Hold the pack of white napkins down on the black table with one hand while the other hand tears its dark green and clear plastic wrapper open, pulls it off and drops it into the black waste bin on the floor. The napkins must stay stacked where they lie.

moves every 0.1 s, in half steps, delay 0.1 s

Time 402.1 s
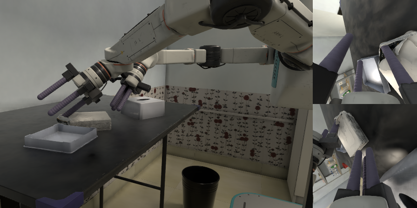C511 R465540441463572441456542579014e566488540 L425538404429560463527571565081e537466362

R520468540495494492500 L517498506498498500500
R518478536495494492500 L519498508500494500500
R515484531 L521496512500492500500
R512494523 L526498513500490500500
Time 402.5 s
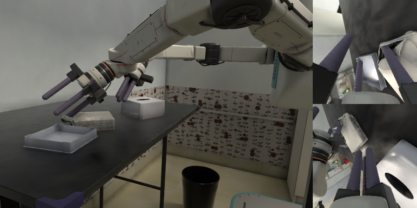C511 R468535449469572438455547576014e567486548 L429538406431560461524571566081e536466363

R507496511 L530498515500490500500
L529498513500488500500
L527498513500488500500
L528498515498490500500
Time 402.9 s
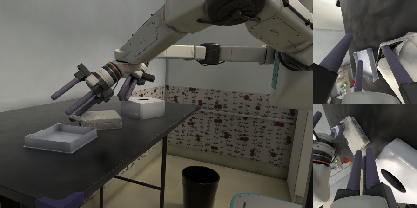C511 R468535450469572438455547576014e567486549 L435538409434560455519571568081e535463366

L526498513498490500500
L521496510500492500500
L515496507
L506498501500498500500
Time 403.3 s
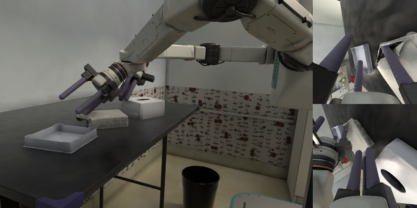C511 R468535451469572438455547576014e567486549 L439538411436560452515571569081e534462369

hold
hold
hold
hold
L498496502502510498500
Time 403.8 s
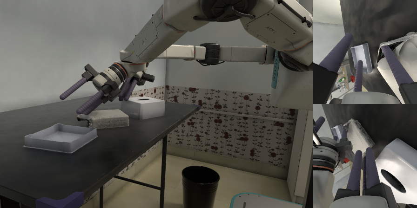C511 R468535450469572438455547576014e567486549 L439538411437560451515571569081e533462369

R502498500500502500500 L496498502504520498500
R505500487502506496500 L496498500506522497500
R507502473501512494500 L494496503506522497500
R498506464501518494500 L494496505506522497500
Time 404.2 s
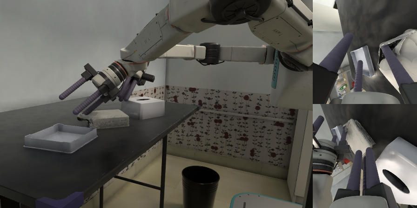C511 R469535448468573439460547578014e567485547 L437538412432563464527568568081e538465361

R488508463501520492500 L494498503506522497500
R487512467501518492500 L494498503506522497500
R491516473499516494500 L496498504506522497500
R494518483500512498500 L498496504504514498500
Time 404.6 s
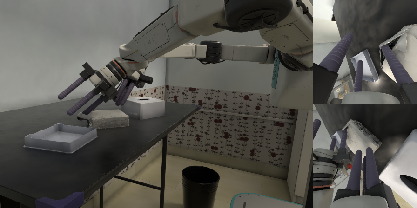C511 R466539440465575444474549583014e566484537 L435538412428566478540565565081e543469354

R499520492500508500500
R502520498
R502518502
R504514500
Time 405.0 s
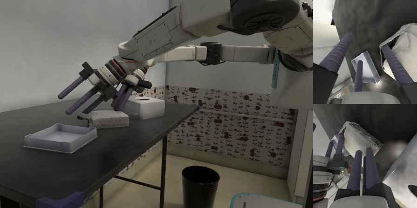C511 R465542439462575446477549584013e565486536 L435538412428567480541564565081e544469354

hold
hold
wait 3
L500500500
hold
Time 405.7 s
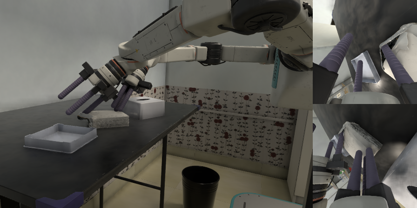C511 R465542439462575446476549584013e565486536 L435538412428567480541564565081e544469354

hold
hold
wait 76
L496498498
L492500497498498500500
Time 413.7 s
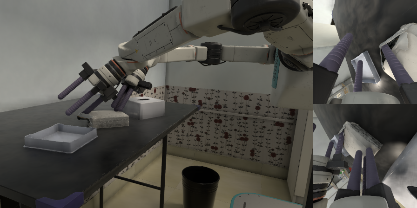C511 R465542439462575446476549584013e565486536 L435538412428567480541564565081e544469354

L491500495
L491500495498498502500
L491500493
L491500493498496502500
